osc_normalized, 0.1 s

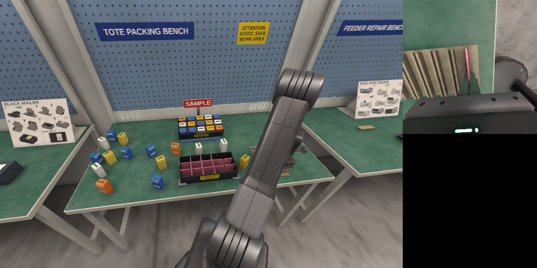R 561 -158 40, 0 0 -100, -87 -50 0, 2. Base. Camera -89 31 727, 72 29 -63, 38 -93 0

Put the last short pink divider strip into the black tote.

[-0.002, 0.000, 0.101, 0.000, 0.000, 0.000, 1.00, 0.000, 0.000, 0.000]
